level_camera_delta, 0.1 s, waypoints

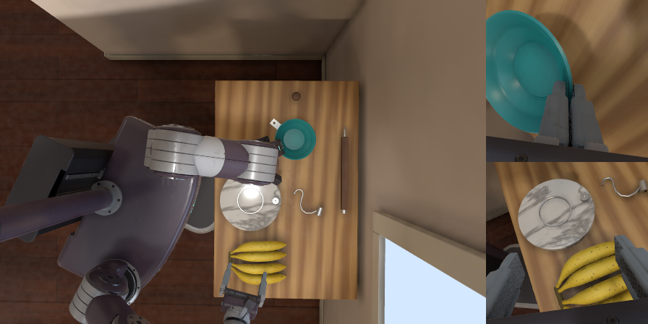R -24 1139 -328, 16 73 66, 97 2 -25, 94. L 75 1282 45, 40 89 22, -85 45 -27, 7. Base. Camera 2172, -3 100 -1, 100 3 0

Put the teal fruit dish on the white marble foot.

R500501499500500500500 L491497469499558504494 B500500500
